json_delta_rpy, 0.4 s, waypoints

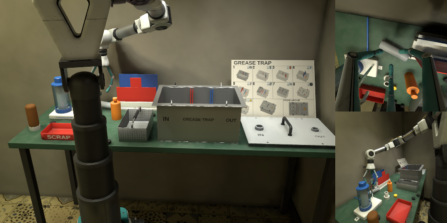R 582 -41 100, 3 10 -99, -61 -79 -10, 55, tips 0 -34 199, 29 17 199, -29 17 199. Base. Camera -976 -82 610, 90 -19 -39, -21 -98 -1

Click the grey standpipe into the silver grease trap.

{"arm": {"position": {"x": 32.4, "y": 43.2, "z": -31.4}, "rotation": {"roll": 7.2, "pitch": -9.7, "yaw": -2.6}, "thumb": {"thumb_x": 0.0, "thumb_y": -0.4, "thumb_z": 0.0}, "index": {"index_x": 0.6, "index_y": 0.4, "index_z": -0.1}, "middle": {"middle_x": -0.7, "middle_y": 0.4, "middle_z": -0.1}}}
